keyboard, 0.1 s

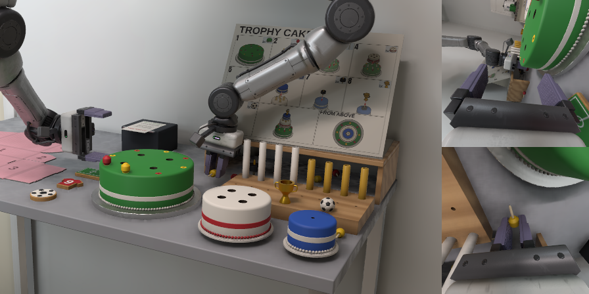R 4 427 1352, -11 99 4, -92 -12 37, 16. L -261 354 1350, 92 0 -39, 0 100 0, 94. Base. Camera 465, 1 26 96, 100 -4 0

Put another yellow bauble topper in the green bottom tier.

R> a6 r23 w1 l1 x2
